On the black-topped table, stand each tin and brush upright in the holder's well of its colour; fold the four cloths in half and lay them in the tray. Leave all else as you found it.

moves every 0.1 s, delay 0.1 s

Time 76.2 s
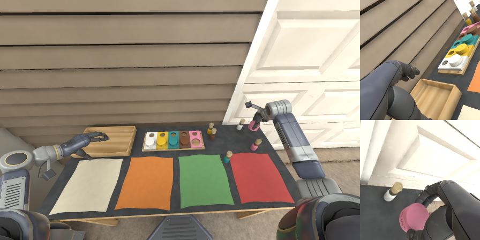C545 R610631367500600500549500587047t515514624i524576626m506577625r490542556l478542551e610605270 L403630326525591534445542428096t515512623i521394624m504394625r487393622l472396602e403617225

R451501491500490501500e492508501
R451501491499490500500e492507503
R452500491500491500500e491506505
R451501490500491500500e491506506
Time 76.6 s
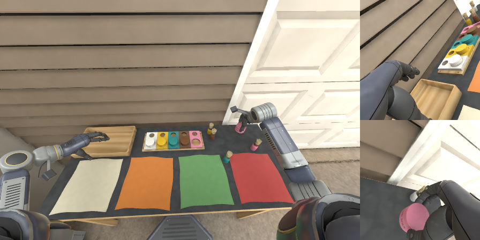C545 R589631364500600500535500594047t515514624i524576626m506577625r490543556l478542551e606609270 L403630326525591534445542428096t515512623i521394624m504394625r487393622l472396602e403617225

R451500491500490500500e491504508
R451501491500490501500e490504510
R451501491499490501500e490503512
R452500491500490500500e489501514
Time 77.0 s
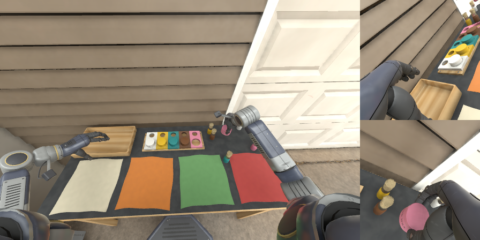C545 R567632360500600500521500598047t515514624i524576626m506577625r490543556l478542551e602611273 L403630326525591534445542428096t515512623i521394624m504394625r487393622l472396602e403617225

R452501491500491500500e488501514
R453507493500491501500e486502514
R455513495500490501500
R460521498500492500500
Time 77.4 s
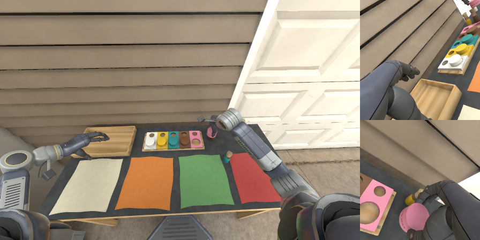C545 R546633356500600500507500600047t515514624i524576626m506577625r490543556l478542551e597612279 L403630326525591534445542428096t515512623i521394624m504394625r487393622l472396602e403617225

R466526501500494500500
R474528501500495500500
R483525501500497501500e492505500
R492520500
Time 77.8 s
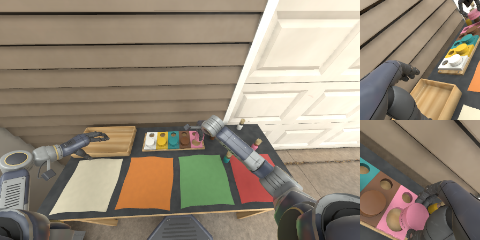C545 R530646356500600499496501600047t515514624i524576626m506577625r490543556l478542551e590615281 L403630326525591534445542428096t515512623i521394624m504394625r487393622l472396602e403617225

R499514499
R501507499
R501501499501500500500
hold
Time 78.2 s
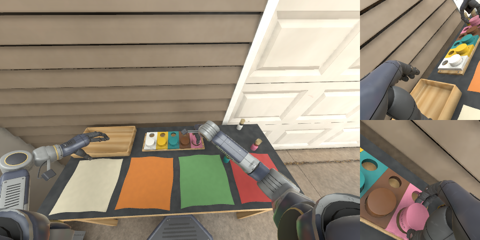C545 R528651356500600499496501600047t515514624i524576626m506577625r490543556l478542551e589616280 L403630326525591534445542428096t515512623i521394624m504394625r487393622l472396602e403617225

R501499499
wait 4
R501500499
R501502499
R501504499
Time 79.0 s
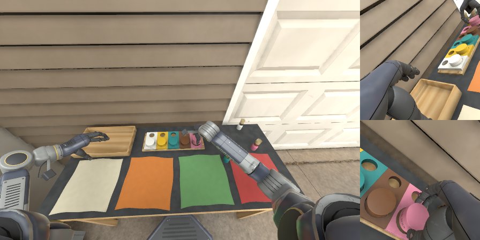C545 R528651356500600500496500600047t515514624i524576626m506577625r490543556l478542551e589617280 L403630326525591534445542428096t515512623i521394624m504394625r487393622l472396602e403617225

R501504499
R501503499
R501503499
R500504499
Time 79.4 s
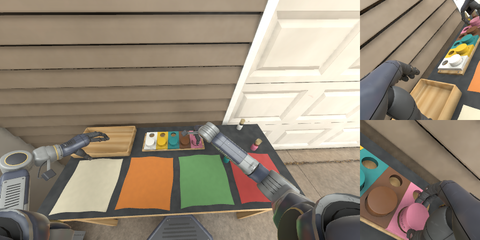C545 R529653356500600500496500600047t515514624i524576626m506577625r490543556l478542551e589617279 L403630326525591534445542428096t515512623i521394624m504394625r487393622l472396602e403617225

R500504499
R501503499
R501503499
R501504499
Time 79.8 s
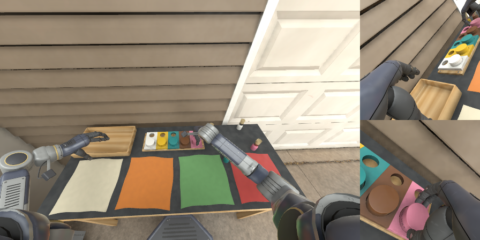C545 R529655356500600500496500600047t515514624i524576626m506577625r490543556l478542551e588618278 L403630326525591534445542428096t515512623i521394624m504394625r487393622l472396602e403617225

R501504499
R501503499t502518497i498490498m501491498
hold
hold
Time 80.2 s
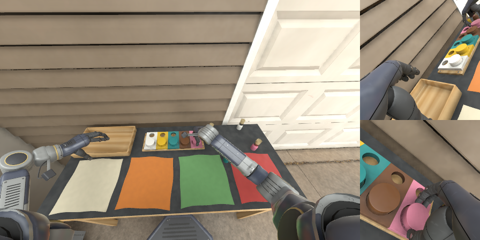C545 R529656356500600500496500600047t515514624i524576626m506577625r490543556l478542551e588619278 L403630326525591534445542428096t515512623i521394624m504394625r487393622l472396602e403617225

R500501499t501513499i499493499m500494499
Rt500504500i500498500m500498500
Rt500499500i500501500m500501500
Rt500498500i500502500m500502500
Rt500497500i500504500m500503500
Rt500496500i500505500m500505500
Rt500495500i500507500m499507500r500499502l500499501
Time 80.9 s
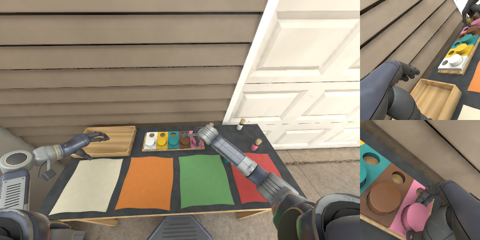C545 R528657356500600500496500600054t515511624i523579626m507580626r490543556l478542551e588619278 L403630326526591534445542428096t515512623i521394624m504394625r487393622l472396602e403617225

Rt500498500m499505500r500498506l500498505
Rr500498505l500499504
Rr500498507l501499506
hold
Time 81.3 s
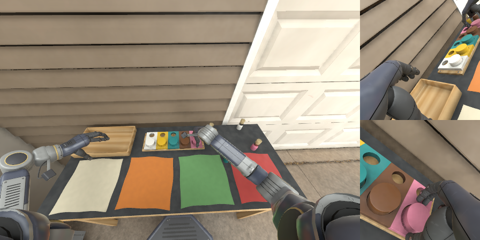C545 R528657356500600500496500600062t515508624i523585626m506585626r490541560l478540554e588619278 L403630326525591534445542428096t515512623i521394624m504394625r487393622l472396602e403617225

Rr500500504l501499504
Rl500500502
hold
hold
R501491499
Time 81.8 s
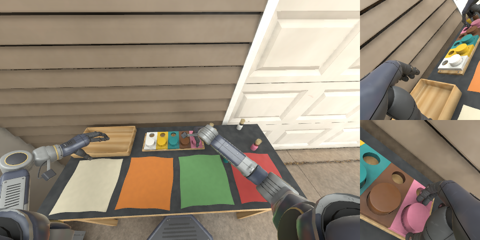C545 R528657356500600500496500600062t515508624i523585626m506585626r490541566l479539559e588619278 L403630326525591534445542428096t515512623i521394624m504394625r487393622l472396602e403617225

R501482499
R501473499e505489512
R503467500
R513465505
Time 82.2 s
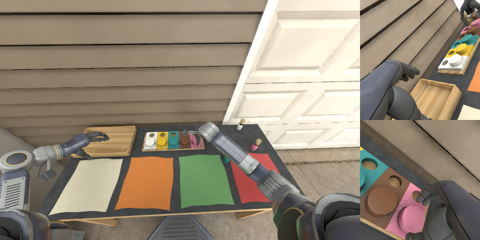C545 R529650356500600500496500600062t515508624i523585626m506585626r490541566l479539559e589616280 L403630326525591534445542428096t515512623i521394624m504394625r487393622l472396602e403617225

R524468509500502500500
R535478513500506500500
R543490516500509500500e512491499
R546497518500510500500e513492497
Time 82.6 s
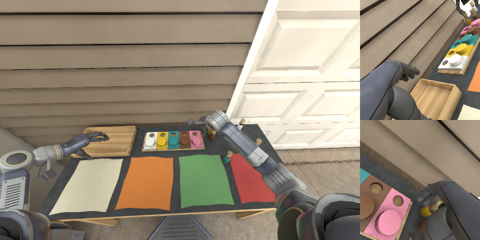C545 R538637360500600500500500600062t515508624i523585626m506585626r490541566l479539559e593612283 L403630326526591534445542428096t515512623i521394624m504394625r487393622l472396602e403617225

R547499518500509500500
R547499518500509500500
R546500518500509500500
R546499518500509500500e509491501
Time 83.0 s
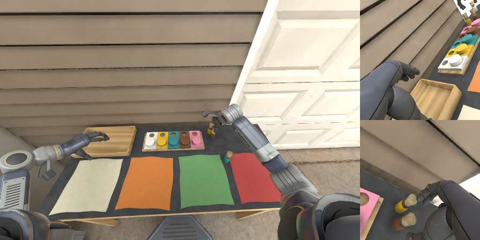C545 R558637369500600500514500599062t515508624i523585626m506585626r490541566l479539559e598609281 L403630326525591534445542428096t515512623i521394624m504394625r487393622l472396602e403617225

R547499518500508500500e509490502
R547499518501508500500e507490503
R546500518501509499500e505490505
R546499518500509499500e504488508
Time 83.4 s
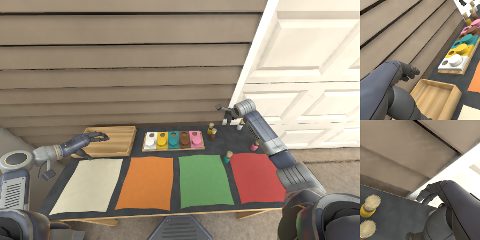C545 R578637378499600500527501596062t515508624i523585626m506585626r490541566l479539559e602605282 L403630326525591534445542428096t515512623i521394624m504394625r487393622l472396602e403617225

R545499518500508500500e503487509
R545499518501508500500e503486510
R544502517501508500500
R535512513501507500500
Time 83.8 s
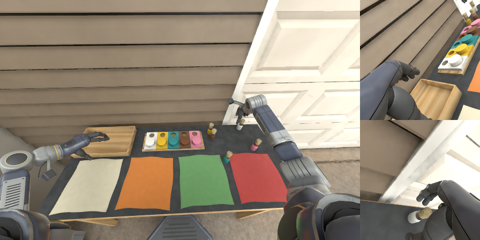C545 R598637386500600499539501592062t515508624i523585626m506585626r490541566l479539559e603599286 L403630326525591534445542428096t515512623i521394624m504394625r487393622l472396602e403617225

R525523509501505499500
R513529504
R504529500
R499523499
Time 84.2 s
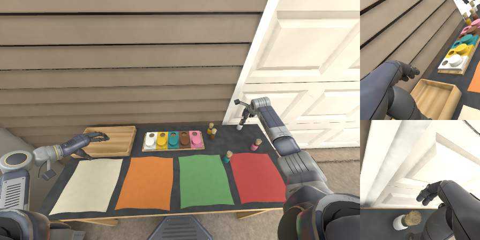C545 R610645391500600500546500589062t515508624i523585626m506585626r490541566l479539559e601598288 L403630326525591534445542428096t515512623i521394624m504394625r487393622l472396602e403617225

R499516499
R500507499
hold
hold
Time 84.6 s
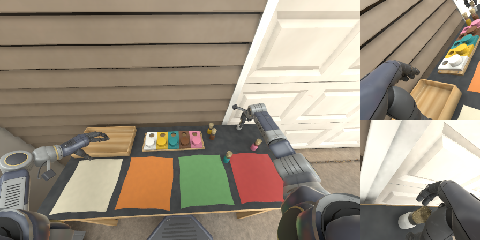C545 R610653391500600500545500589062t515508624i523585626m506585626r490541566l479539559e599601288 L403630326525591534445542428096t515512623i521394624m504394625r487393622l472396602e403617225

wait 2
R499500499
hold
R499499499
hold
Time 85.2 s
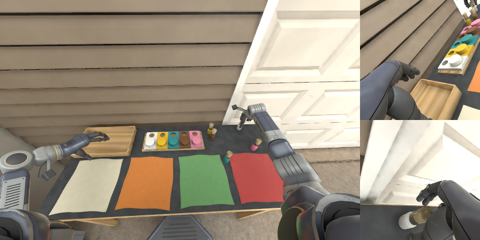C545 R609653391500600500546500589062t515508624i523585626m506585626r490541566l479539559e599601288 L403630326525591534445542428096t515512623i521394624m504394625r487393622l472396602e403617225

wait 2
R501499498t500505500i500496500m500495500
hold
Ri500496500m500495500
R500500498t500504500i501495500m500495500
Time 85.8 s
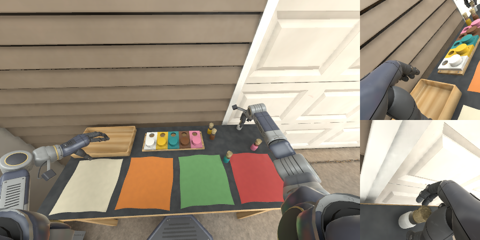C545 R610653391500600500546500589055t515512625i523582626m506581626r490541566l479539559e600601288 L403630326525591534445542428096t515512623i521394624m504394625r487393622l472396602e403617225

Rt500504500i501495500m500495500
Rt500504500i500495500m500495500
Rt500504500i500494500m500495500
Rt500504500i500494500m500495500
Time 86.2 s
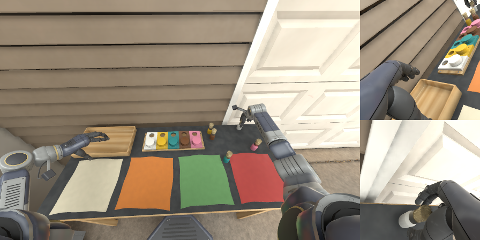C545 R610653390500600500546500589045t515516625i524576626m506575626r490541566l479539559e600601288 L403630326525591534445542428096t515512623i521394624m504394625r487393622l472396602e403617225

Rt500504500i500494500m500495500
Rt500504500i500494500m500495500
Rt500505500i500494500m500495500
Rt500505500i500494500m500495500
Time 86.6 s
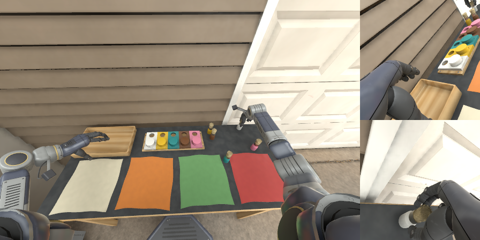C545 R610653390500600500546500589033t515521625i524568626m506569626r490541566l479539559e600601288 L403630326525591534445542428096t515512623i521394624m504394625r487393622l472396602e403617225

Rt500505500i500494500m500494500
Rt500505500i500494500m500494500
R500499499t500505500i500494500m500494500
Rt500501500i500499500m500494500
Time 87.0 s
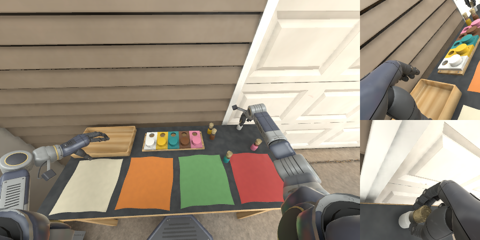C545 R610653391500600500546500589022t515526625i524562626m506562626r490541566l479539559e600601288 L403630326525591534445542428096t515512623i521394624m504394625r487393622l472396602e403617225

Rt500506499i499497499m500498499
Rt501512497i499495498m500496497r500500498l500500498
R500498499t501513496m500497497r500500497l501500497
R500491499t501512497
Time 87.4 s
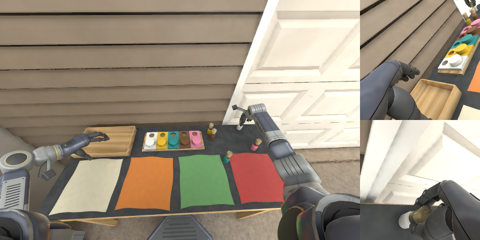C545 R610653390500600500546500589020t515527625i524561626m506561625r490541565l478539558e600601288 L403630326525591534445542428096t515512623i521394624m504394625r487393622l472396602e403617225

R500482499i499494498m500495498r500500497l501501498
R500473499r500500497l500500498e507489503
R500466499l500500498
R501459499r499500497l500500498
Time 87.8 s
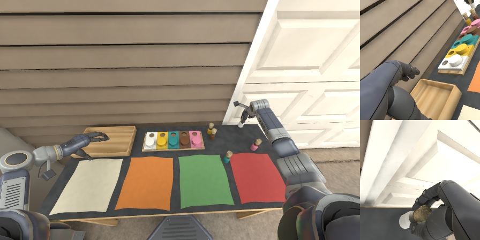C545 R610644391500600500546499589019t515527624i524561626m506562625r491541561l479540555e601599288 L403630326525591534445542428096t515512623i521394624m504394625r487393622l472396602e403617225

R498456498t501512497l500501498
R487461496499498500500r500501497l500501498
R474470493499496500500m500494498l500501498e503492502
R462483490500494500500t502514496i498493497r500501498l500501498e501499500
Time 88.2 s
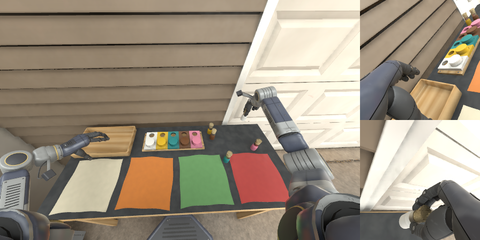C545 R606627390500600500544500590019t515527624i524561626m506562625r490541558l478541553e604594289 L403630326525591534445542428096t515512623i521394624m504394625r487393622l472396602e403617225

R456494488500493500500i498492497m500493497r500501499
R453500488500493501500r499501499
R453500489500493501500
R453500491499492500500r500501499
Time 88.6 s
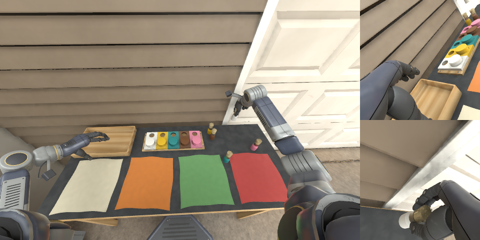C545 R586625385500600500534500594019t515527624i524561625m506561625r490542556l478542551e603596288 L403630326525591534445542428096t515512623i521394624m504394625r487393622l472396602e403617225

R453499491499491500500e491502507
R452499491500491500500e491501507
R453499492500492500500e489502509
R453500492500493501500e486502511
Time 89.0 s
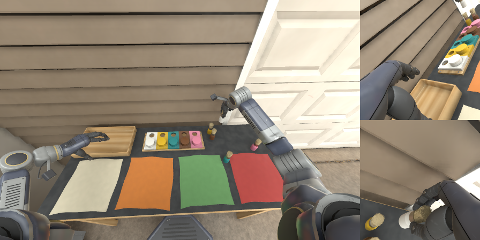C545 R566625381500600500522500598019t515527624i524561625m506561625r490543556l478542551e599598291 L403630326525591534445542428096t515512623i521394624m504394625r487393622l472396602e403617225

R453500491500492501500e486501511
R453500491500492500500e485499512
R453500492500493500500
R453501493500493500500
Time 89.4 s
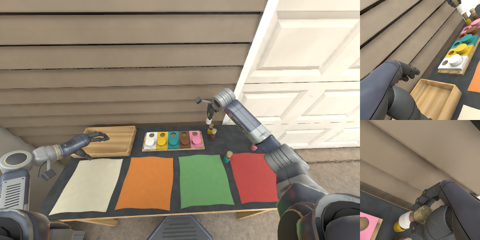C545 R545625378500600500511500599019t515527624i524561625m506561625r490543556l478542551e594598295 L403630326525591534445542428096t515512623i521394624m504394625r487393622l472396602e403617225

R453502493500492501500
R453503494500492501500e479497513
R453504494500492500500e478495514
R453505495500492500500e476496513
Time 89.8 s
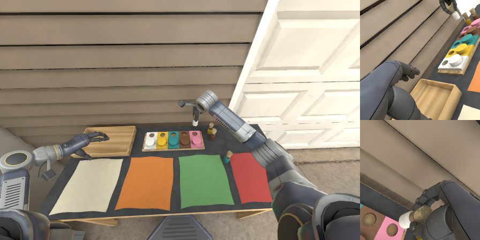C545 R521626375500600500498500600019t515527624i524561625m506561625r490543556l478542551e582598302 L403630326525591534445542428096t515512623i521394624m504394625r487393622l472396602e403617225

R453505495500492501500e474497512
R454505495500492501500e473496511
R454506495501492500500e471496510
R453506495501492500500e470495509
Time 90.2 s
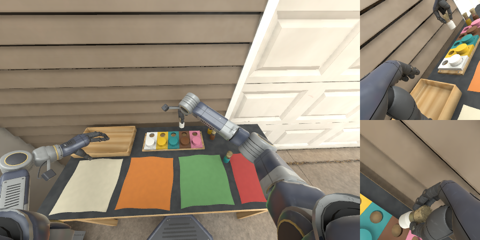C545 R500629373500600500485500599019t515527624i524561625m506561625r490543556l478542551e570596307 L403630326525591534445542428096t515512623i521394624m504394625r487393622l472396602e403617225

R454506495500492500500
R454505496500492501500
R454505496500493501500
R454506495501493501500
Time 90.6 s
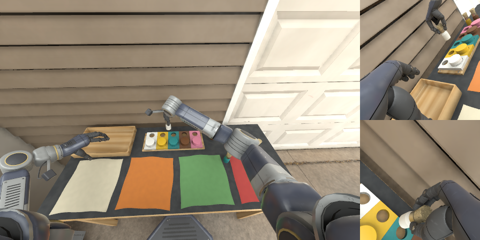C545 R482632371500600499475501597019t515527624i524561625m506561625r490543556l478542551e560594309 L403630326525591534445542428096t515512623i521394624m504394625r487393622l472396602e404617225

R454506495501492501500e466490503
R455505495501492500500
R460507495501492500500
R473514496
